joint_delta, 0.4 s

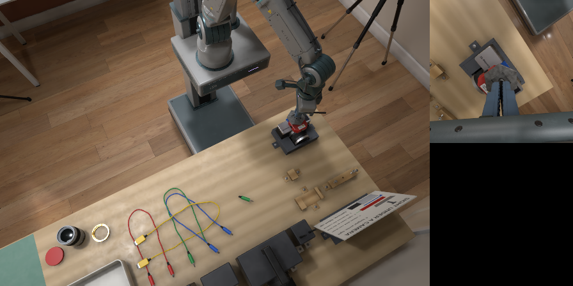R joints 9 18 24 107 -8 56 -41, 509 89 993, 1 2 -100, -85 52 0, 4. Torso joints 476. Base. Camera 820 -374 1841, -37 17 -91, 46 89 -2

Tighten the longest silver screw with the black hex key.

R575510592501464505025496 B500500500
